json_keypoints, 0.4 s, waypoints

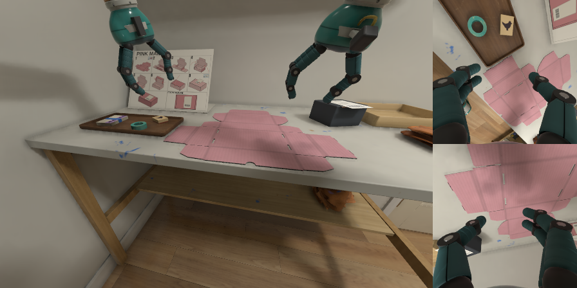R 577 -120 936, 32 14 -94, 0 99 15, 63, tips 0 -42 146, 12 38 147, -12 38 147. L 578 275 955, 29 -8 -95, 82 -50 29, 83, tips 0 51 146, 12 -49 146, -12 -49 146. Base. Head 12 28. Camera 191 19 988, 86 18 -47, 21 -98 0
{"right": {"points": [539.0, -136.4, 1048.9, 577.2, -160.5, 930.3, 577.1, -78.7, 942.5], "thumb": [0.0, -41.7, 145.5], "index": [11.5, 38.1, 146.6], "middle": [-11.5, 38.1, 146.6]}, "left": {"points": [543.0, 284.7, 1069.4, 619.9, 250.0, 969.8, 535.7, 300.9, 940.1], "thumb": [0.0, 50.9, 145.7], "index": [11.5, -49.0, 146.4], "middle": [-11.5, -49.0, 146.4]}, "base": [0.0, 0.0, 0.000], "head": [0.210, 0.487]}

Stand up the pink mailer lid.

{"right": {"points": [608.5, -177.1, 992.1, 658.3, -197.9, 876.6, 657.5, -113.4, 893.1], "thumb": [0.0, -42.7, 145.7], "index": [11.5, 41.3, 146.4], "middle": [-11.5, 41.3, 146.4]}, "left": {"points": [612.0, 242.8, 1024.4, 705.1, 227.7, 933.4, 609.7, 249.3, 893.5], "thumb": [0.0, 52.5, 145.4], "index": [11.5, -50.8, 146.0], "middle": [-11.5, -50.8, 146.0]}, "base": [0.1, -0.2, 0.000]}
